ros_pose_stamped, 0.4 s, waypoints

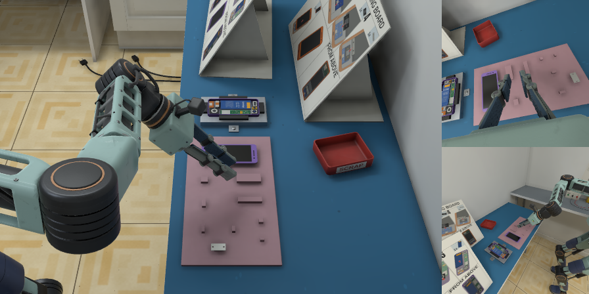R 581 124 878, 65 -11 -75, -18 -98 -1, 25. Camera 430 -632 1692, 13 70 -70, 98 -18 0
pose: {position: {x: 0.5811, y: 0.1238, z: 0.8775}, orientation: {x: 0.931, y: -0.086, z: 0.354, w: 0.028}}
gripper: {position: 0.0253}

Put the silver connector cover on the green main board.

pose: {position: {x: 0.5447, y: -0.0082, z: 0.8608}, orientation: {x: 0.933, y: -0.088, z: 0.347, w: 0.028}}
